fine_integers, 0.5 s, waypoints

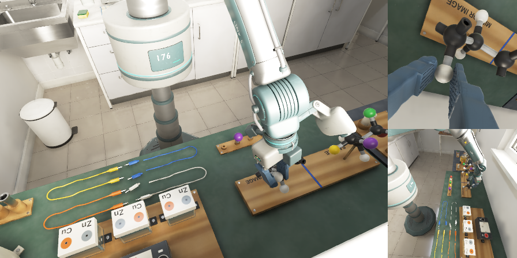R 755 37 185, 15 20 -97, -1 98 20, 23. Base. Camera 914 -285 683, -61 31 -73, 49 87 -4
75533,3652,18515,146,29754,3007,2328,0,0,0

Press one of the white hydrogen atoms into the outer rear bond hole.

75365,3663,18323,240,30092,3146,0,-28,4,3
